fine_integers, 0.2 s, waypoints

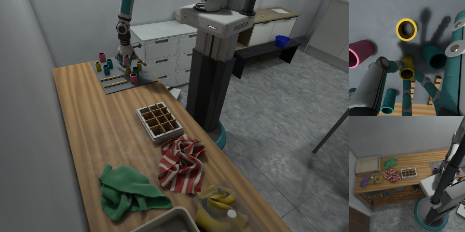R 388 -343 70, 0 0 -100, 91 41 0, 29, tips 0 -22 147, 113 -37 129, 13 19 147, -14 19 147, -113 -36 129. Base. Camera 1054 738 769, -54 -50 -68, -71 70 5
38779,-34327,7013,-17061,-26356,60,2932,0,-2165,14664,11269,-3667,12933,1342,1863,14664,-1363,1900,14653,-11296,-3644,12894,0,0,0

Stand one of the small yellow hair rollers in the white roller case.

38768,-34266,8488,-17070,-26357,59,1294,0,-1433,14265,11019,-3617,13183,954,1325,14361,-972,1360,14352,-10896,-3544,13243,-12,16,0
